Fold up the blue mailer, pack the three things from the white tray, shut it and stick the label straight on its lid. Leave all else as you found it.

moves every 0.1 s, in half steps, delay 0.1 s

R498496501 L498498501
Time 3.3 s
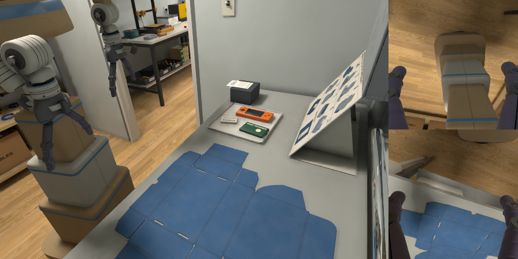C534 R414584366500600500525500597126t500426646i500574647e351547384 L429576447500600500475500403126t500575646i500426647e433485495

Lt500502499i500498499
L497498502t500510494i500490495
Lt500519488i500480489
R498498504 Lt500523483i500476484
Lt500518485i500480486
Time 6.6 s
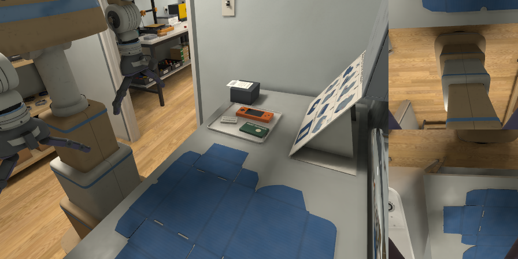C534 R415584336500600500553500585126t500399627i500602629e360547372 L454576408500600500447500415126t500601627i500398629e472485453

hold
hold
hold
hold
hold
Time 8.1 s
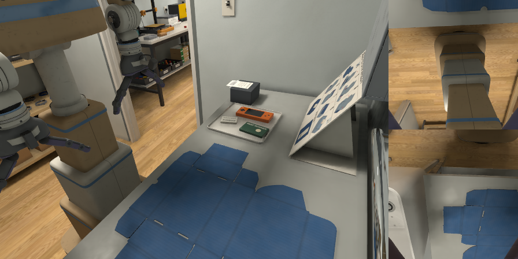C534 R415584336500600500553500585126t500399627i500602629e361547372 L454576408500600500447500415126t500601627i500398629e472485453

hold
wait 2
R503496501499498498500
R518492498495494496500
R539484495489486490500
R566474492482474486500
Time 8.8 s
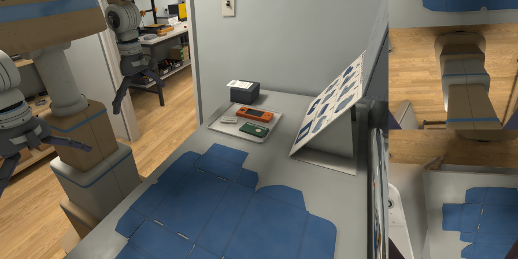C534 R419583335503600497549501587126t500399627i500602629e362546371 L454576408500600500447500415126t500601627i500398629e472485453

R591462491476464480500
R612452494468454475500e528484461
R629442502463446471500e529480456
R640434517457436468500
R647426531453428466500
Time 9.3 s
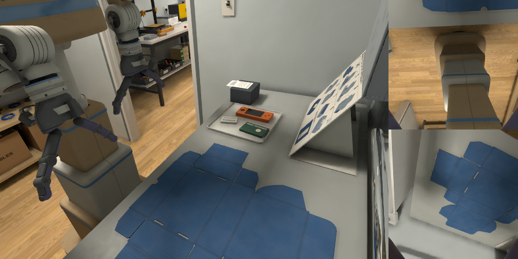C534 R450571334530592475509523597126t500399627i500602629e370541361 L454576408500600500447500415126t500601627i500398629e472485453

R646424548449422468500
R637428565444416471500e538458448
R621442578442412475500
R600460586440408479500
R576484585441408485500e528444443
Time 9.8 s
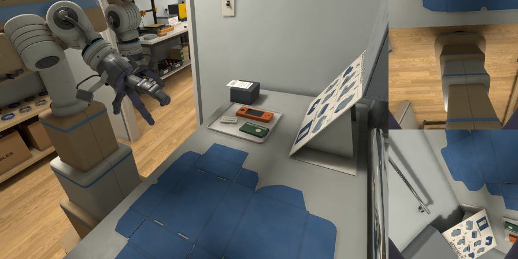C534 R487554352573564476453572551126t500399627i500602629e380530348 L454576408500600500447500415126t500601627i500398629e472485453

R549512571442410494500e523440443
R524536553442412501500e521438447
R500556538443414510500e520436452
R480570513444420516500e520434457
R463576483445426522500e519434462
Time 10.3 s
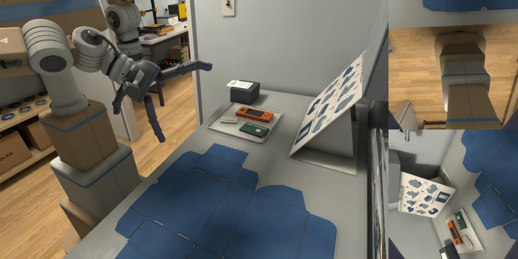C534 R491565363578562499440576475126t500399627i500602629e386514335 L454576408500600500447500415126t500601627i500398629e472485453

R451572455450434526500e515436467
R443564432456444527500e511438472
R440552415463454528500e509442476
R440540410467462527500e507448481
R441528409474470526500e505456485
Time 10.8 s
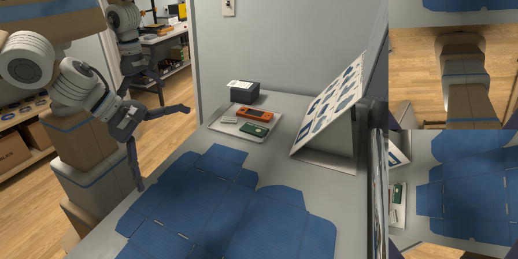C534 R477582345560580505451542424126t500399627i500602629e387499327 L454576408500600500447500415126t500601627i500398629e472485453

R448516420479478523500e504464491
R455508431483484518500e506470494
R467502450487488513500
R479498470492494510500
hold
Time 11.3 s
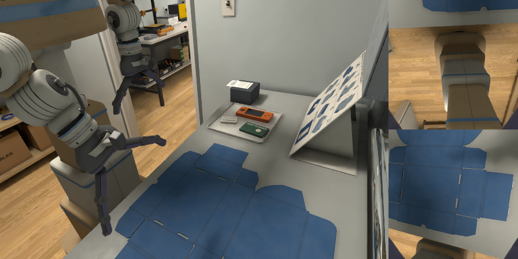C534 R467585328548588501458524413126t500399627i500602629e387492324 L454576408500600500447500415126t500601627i500398629e472485453

R496496500
hold
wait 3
R499496506500498500500
R497494507
hold
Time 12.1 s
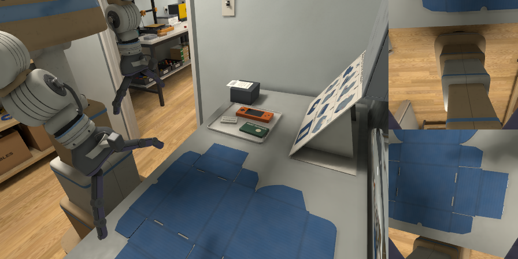C534 R466585328547588502458524412126t500399627i500602629e387491324 L454576408500600500447500415126t500601627i500398629e472485453

hold
hold
R503502505t500511509i500488507 L519508500494468499500t500489509i500512507e506496506
R507508507t500512510i500487508 L540516496489438497500t500488510i500513508
R507510507t500512510i500488507 L552520496486426497500t500488510i500512508
R506508506t500511508i500490507 L552518496485424498500t500490508i500511507
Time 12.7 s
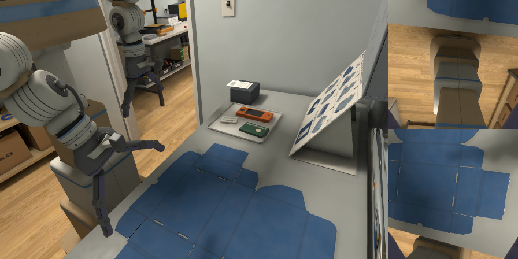C534 R467587329547588502458524412126t500409635i500592635e388493325 L459578407502600496473496404126t500591635i500408635e474486456

R505510504t500511508i500487509 L549518495485424498500t500490508i500513509
R505510504t500511507i500488508 L547516497484426501500t500489507i500513508
R503508505t500510505i500486506 L549516495482426502500t500488505i500512506
R503508505t500509503i500486504 L551518494482424504500t500489502i500513503
R505510504t500507501i500488502 L552518496480426505500t500493501i500512501
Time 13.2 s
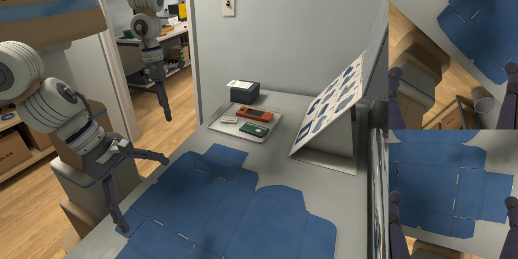C534 R469590329547588502458524412126t500425645i500575646e390495328 L473584405508599485541483410126t500574646i500425646e478494464

R505510504499502498500t500505500i500487500 L552518496478426507500i500513500
R506508506t500504500i500488500 L549516495479426508500t500498500i500512500
R506508506t500509500i500489500 L547518497478426509500t500493500i500512500
R505510504t500510500i500488500 L546520498476426510500t500490500i500513500
R505510504t500509500i500488500 L538520497474430511500t500490500i500513500
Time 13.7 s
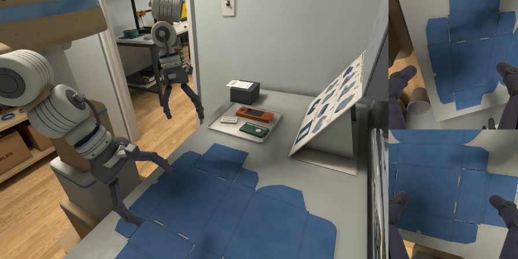C534 R471593330547588501457524413102t500437646i500556647e392499331 L487589403514596474589476460103t500565646i500445646e479502472

R505510504t500508500i500488500 L534520493473428514500t500491500i500513500
R505508504t500507500i500488500 L529520489472430515500t500492500i500506500
R500504504t500508500i500488500 L526520481470430516500t500492500i500505500
Rt500508500i500488500 L525518473469432519500t500492500
Rt500509500i500495500 L531516462468430520500t500491500
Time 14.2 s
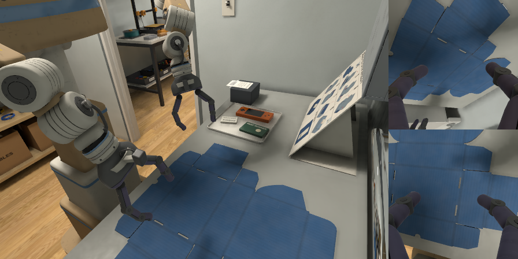C534 R473596330547588501457524413071t500450646i500538647e393501334 L496595399521590463596489527076t500550646i500458646e475512477

Rt500509500i500495500 L535510457466432521500t500501500i500504500
Rt500509500i500496500 L544504456467436523500t500492500i500517498
Rt500511500 L546498457467442523500t500497500i500499500
Rt500502499i500495499 L530496472478462514500i500496501
Rt500511498i500482496 L507494489t500499500
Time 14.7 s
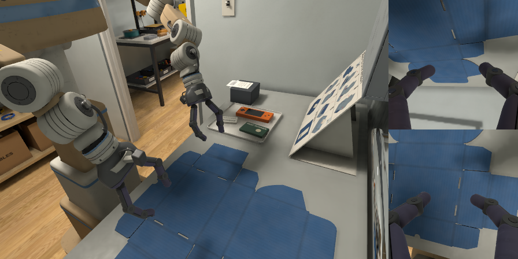C534 R473596330547588501457524413050t500464646i500531647e393501334 L508598388528584453565520574060t500542646i500466646e469518470

Rt500503499i500496499 L496494498497498499500i500496500
Rt500512498i500488497
Rt500500501i500510502
hold
L497494502
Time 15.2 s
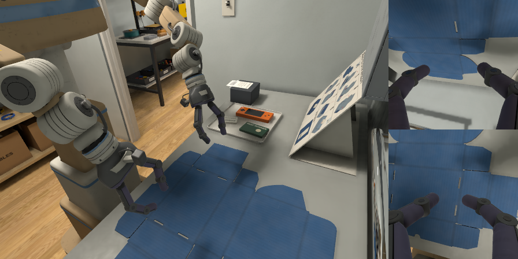C534 R473596330547588501457524413034t500472645i500523645e393501334 L508597387528583452562522575065t500541646i500459647e469518470

R496498500 L495492503
L495492503
hold
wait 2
R497494502
L497494502
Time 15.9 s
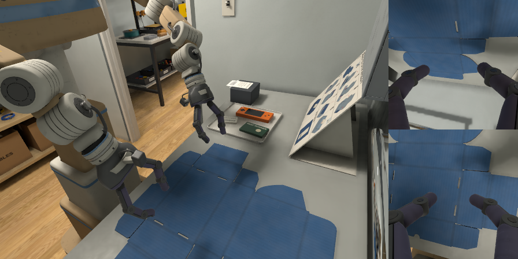C534 R473596330547588501457524413044t500470646i500530647e393501334 L508597387528583452563522575065t500541646i500459647e469518471

Re504504502 Le503506498
Re503506498 Le506510501
Re502508496 Le508514502
Re501508494 Le508512502
Re501510494 Le508516502
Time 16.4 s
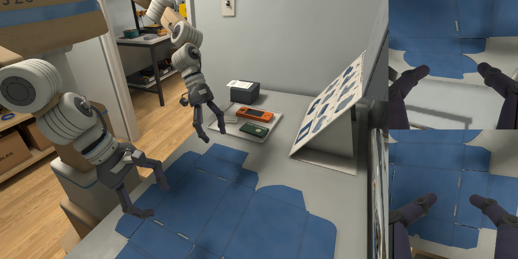C534 R473596330547588501457524413044t500470646i500530647e393501332 L508597387529583452563522575065t500541646i500459647e471521473

Re500510493 Le508518502
Re500512493 L499494503e511520503
Re500514493 Le511522503
Re500514493 Le510524501
Re500514493 Le512524500
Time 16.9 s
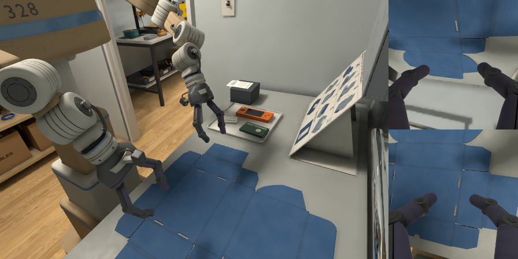C534 R472596330548588501457524413044t500470646i500530647e391504328 L508596387529583452563522575065t500541646i500459647e474527475

Re500516493 Le511524498
R498494501e500516493 Le510524496
Re501516494 Le510524496
Re500518496 Le510524496
Re501518497 Le508524495
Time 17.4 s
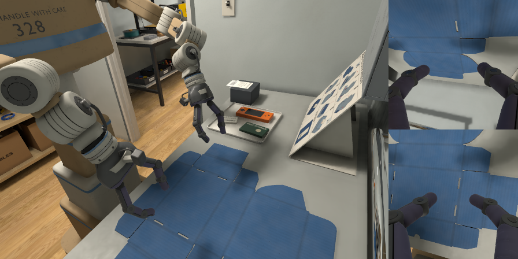C534 R472596330548588501457524413044t500470646i500530647e390507325 L508596387529583452563522575065t500541646i500459647e477534476

Re501518497 Le507522493
Re502518499 Le509522492
Re502518499 Le509522492
Re502520499 Le508522490
Re502520499 Le508522490
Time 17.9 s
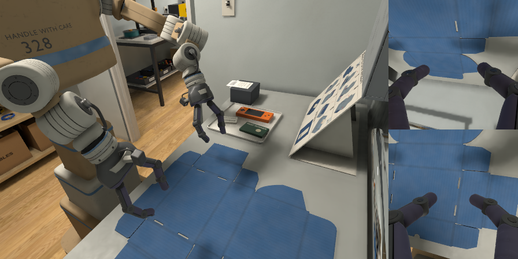C534 R472596330548588501457524413044t500470646i500530647e388511323 L508596387529583452563522575065t500541646i500459647e479541476

Re503522501 Le507522489
Re503520501 Le507522489
R497498502e503520501 Le507520489
Re503520501 Le507520489
Re504522502 Le506520487
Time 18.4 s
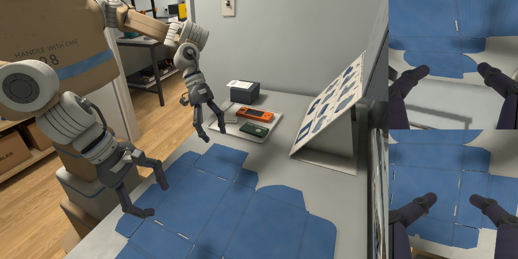C534 R472596330548588501457524413044t500470646i500530647e387516321 L508596387529583452563522575065t500541646i500459647e481547474

Re504520502 Le506518487
Re505518504 L498498501e505512490
R499498503e506516506 Le504510491
Re505512504
Re506512506 L498498504e501508494
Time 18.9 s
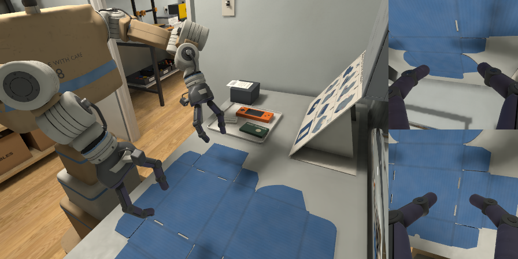C534 R472596330547588501457524413044t500470646i500530647e386519321 L508596387529583452563522575065t500541646i500459647e482550472

L498498504
Re505510504 Le500506496
R498498501
hold
hold
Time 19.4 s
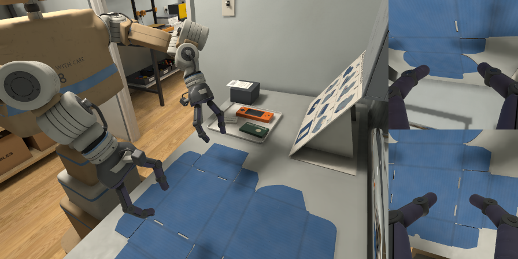C534 R472596330547588501457524413044t500470646i500530647e386521321 L508596387528583452563522575065t500541646i500459647e483551471

hold
R515536472 L526536493
R531572443 L556572484
R537586435 L568584481
R536578440498500501500 L563574484
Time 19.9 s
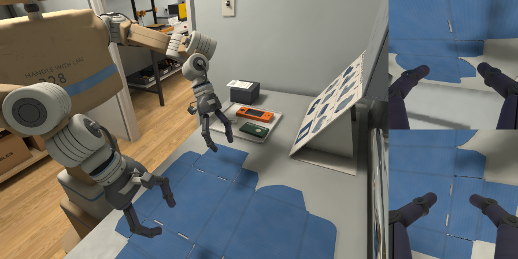C534 R478608321547588501457524413044t500470646i500530647e392529324 L517608384528584452563522575065t500541646i500459647e481554469

R528570450 L552566489
R521560459 L542558492
R513550471 L527548495
R507542484 L515542498
R502534496499498498500 L506534501
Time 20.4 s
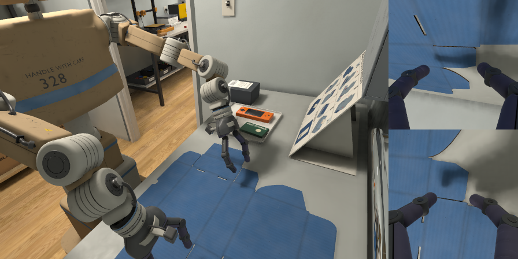C534 R484624310546589501457524413044t500470646i500530647e403545339 L527624381528583452563522575065t500541646i500459647e476555460

R497528502 L500528504
R493520504 L496520505
R492518505 L494516506
L492516505
R494516509i500504502
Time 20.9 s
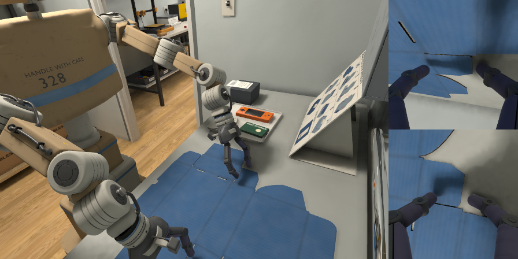C534 R484627310547588500458523412041t500470646i500527645e404552344 L528627381530583452563521575063t500539645i500459647e473554455

Lt500503501
Ri500506503 Lt500504501
Ri500507504
R488514515504502500500i500508504e496490486 L483510503t500505501
R484510524i500509504e488472465 L473506505
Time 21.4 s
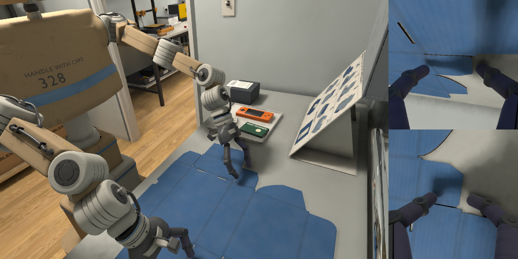C534 R484628309548588499457522412039t500470646i500525644e404552343 L528627381531583453563520575065t500541646i500459647e473555456

R479506534504500502500i500511504 L468506508t500503501
R476502536504498502500i500512505 L466502509
R470502535i500512504 L467502518t500501501
R464506537i500511503 L464504529
R458508543 L463504539
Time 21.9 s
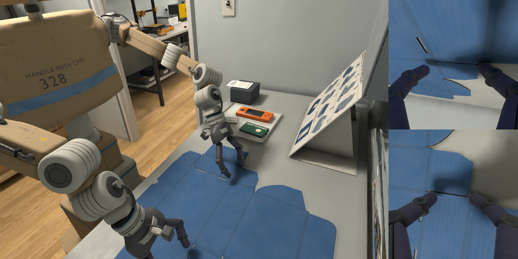C534 R480627316548588499458522412044t500470646i500530647e396543329 L521627384530583452563520575066t500542646i500459647e478562468

R454508547 L460504546t500501501
R452508551 L457504548
R450508552e466510472 L455504549e507520557
R448510553 L455506552t500502500e506516555
R448510553i500505501 L453506553
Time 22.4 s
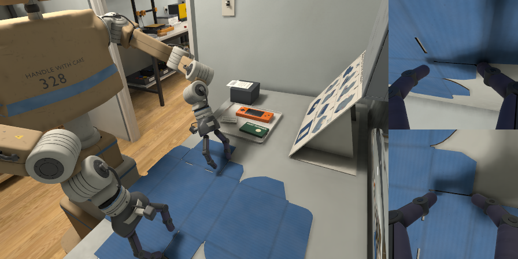C534 R470626327548588499458522412047t500470646i500533648e386542320 L510627395530582452563521575064t500540647i500459647e480568483

R448510553 L453504553
R448510553i500504501 L455504552t500503499
R452508551i500504501 L457504548
R456508546i500503501 L461504543
R460508541 L464504541
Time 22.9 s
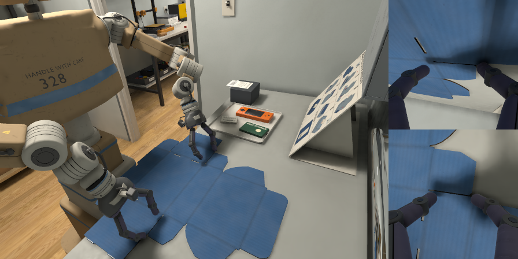C534 R459627339547588500458522412046t500470646i500532647e381542316 L500627407529582452563521575065t500541646i500459647e479572495

R465506534i500503501 L470502535
R481498514i500503501 L490494522
R493484497506498501500i500503501 L505482504503498505500t500503501
R474464504515496502500 L485462479521496518500t500502501e528438412
R444446523528494504500i500499500 L446448456541492531500t500499500e533372338
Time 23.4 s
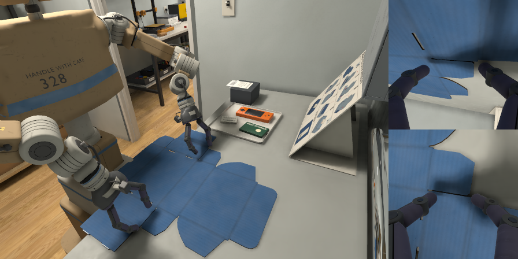C534 R454624343546589504458526413047t500470646i500534648e377541314 L496624409525586456561521576068t500543646i500459647e482568493

R421454540538494507500i500497499 L422454447552490531500t500498500e510346315
R414472551541498510500 L413476448549490521500e467376330
R412484567543504513500i500498499 L413504455539492513500t500499500e441422353
R415488576544512515500 L424532469529496508500e436464389
R423492581539520513500 L452534487517498504500e455490439
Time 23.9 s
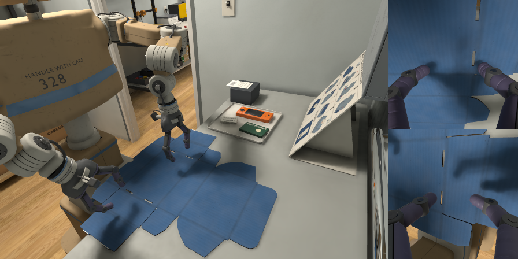C534 R432617357539585535453551428044t500470646i500531647e360541308 L475623398510599492553502585066t500541646i500459646e475542454

R426496586531526509500
R435504592523530500500 L495500503
R443512601519536488500
R461522604513538483500
R484532599509532485500
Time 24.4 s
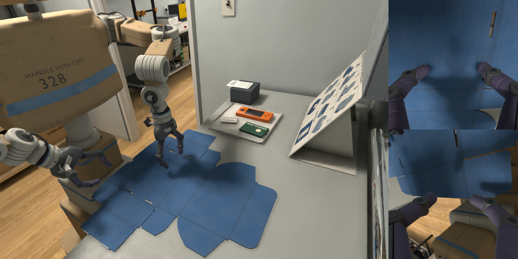C534 R418620382553575539439566456044t500470646i500530647e351554309 L472625397509599494553500585066t500541646i500459646e472542451

R498530572505522490500
R499516533
hold
hold
R501498502500500500500
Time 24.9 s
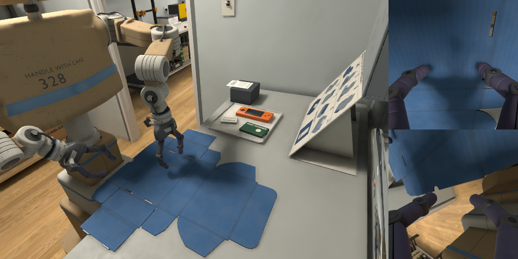C534 R417624391560572535438569464044t500470646i500530647e351567313 L472625397509599494553500585066t500541646i500459646e472542451

hold
R499498503
L500500504
L501502506
L500500504
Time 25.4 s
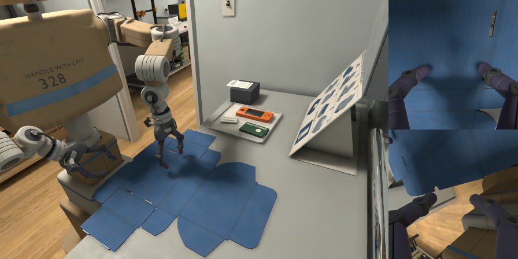C534 R417624391560572535438569464044t500470646i500530647e351567313 L473625397509599494553500585066t500541646i500459646e472542451

hold
hold
R501510506501506497500 L501508497
R505522508501512494500e480538517 L500520493e488498484
R507524512501512494500e485540521 L499520494e489494486
R512518516e497532521 L499512498e495496492
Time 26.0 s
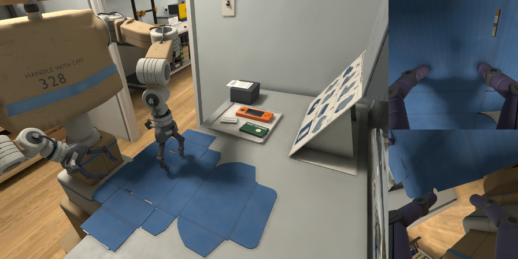C534 R418627392563571533437571467044t500470646i500530647e348572316 L473628396509599495553500585065t500541646i500460646e471542449

R525512517501504497500e518522517 L502510503
R537508515e538510512 Lt500499500i500498501
R545502508e550498504
R544494503e550488502
R534482502499500503500e548480498 Li500498502
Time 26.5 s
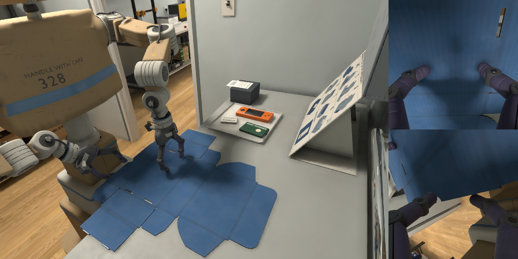C534 R427630394565570531438572469044t500470646i500530647e357574319 L473628396509599494553500585064t500541646i500461646e471541449

R521472503e547470497
R514464503497500507500e560456494 Li500497502
R511460503495500510500
R513460499494502513500i500496500
R517460497492506514500i500494500 Lt500499501
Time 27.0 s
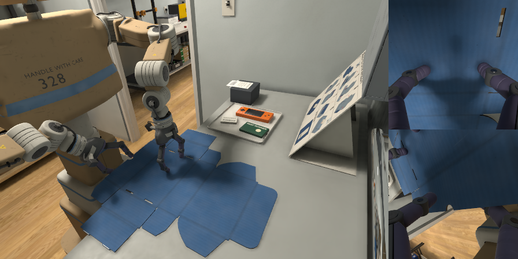C534 R432622395561573530434568468049t500469646i500535647e373563319 L473628395509599494553501585064t500541646i500461646e471541449

R521462492492504514500i500492499 Li500496502
R525466487492496514500i500490499
R528470488492476514500i500489498
R531474490490458514500i500487498
R535478488490448511500i500487498
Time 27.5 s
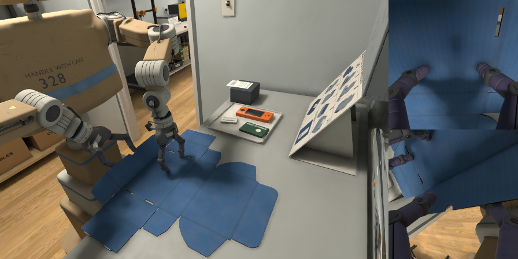C534 R437615392550582530430558459049t500469646i500536647e385548320 L473628395509599494552501585064t500540646i500460647e471541449

R535482488492450510500i500487498
R536488487494458506500i500488498
R538494486497468502500i500489498 Li500496501
R537502484498480501500
R534508483498488501500 Lt500501500
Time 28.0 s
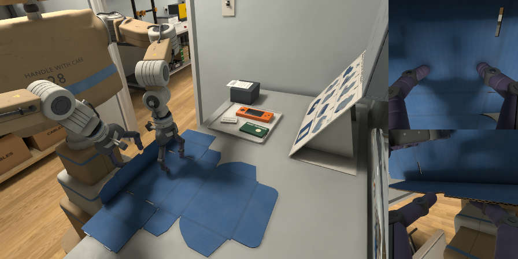C534 R445614388530587540446550433040t500469646i500526646e388542322 L473628395509599494552501585064t500540646i500460647e471541449

R532516483i500495499
R530518484i500498500
R518514491i500500501 Lt500501500
R508504497i500503501
Ri500505501
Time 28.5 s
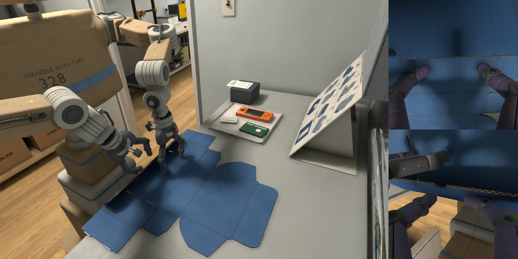C534 R451617385529587540447549431036t500469646i500522645e390543323 L473628395509599493552501585064t500540646i500460647e471541449

Ri500506501 Lt500501500
R499498503499504498500t500496500i500511502 Lt500507500i500490501
R487488506499520498500t500484500i500526501 Lt500508500i500489501
R475476509497540499500t500478500i500538500 Lt500509500i500488501
R472466515494560506500i500538498 Lt500507500i500487501
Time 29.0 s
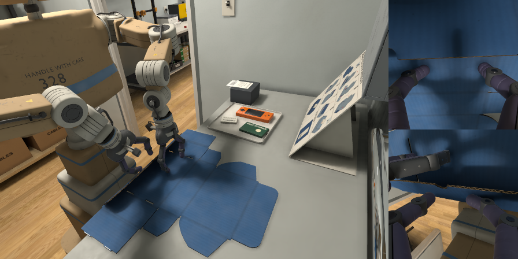C534 R449614385535587535438549439069t500456646i500541647e389543322 L473628396509599493553501585071t500546646i500459646e471541450

R477464516493572511500i500529496e545456535 Li500486500
R490466506501576521500i500516496e549454545 Li500486500
R497474492512574530500i500506498e531464528 L495510503i500485500
R493484485522570538500i500491502e514464515 Lt500501500i500486500
R484488489525566544500i500485503e508474509
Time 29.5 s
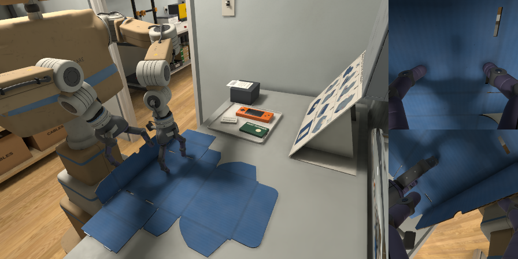C534 R446608385533593517407536487106t500447646i500569643e396533329 L473628396509599493553501585077t500549646i500455646e471541449

R477488498524566542500i500485503e508472509 Le492508491
R474494504519566542500e510468513 L498504504t500496500i500499500
R488492503511570533500e515466521 L504482507t500485500i500520500e503478501
R498498501502572527500e520474528 L520456509495502503500t500474498i500537496e518450514
R504504500498574523500e524480535 L558440513472504512500t500472495i500544491e562448581
